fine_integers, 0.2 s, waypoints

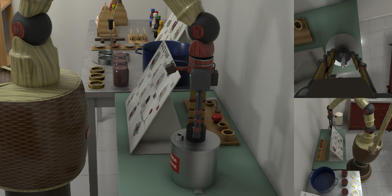R 560 -269 968, -1 1 -100, -3 -100 -1, 54. Camera 462 -1364 1510, -4 92 -39, 100 4 1
55965,-26902,96751,-31343,525,139,5427

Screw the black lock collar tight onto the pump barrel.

55994,-26856,96674,-31179,3117,147,5058
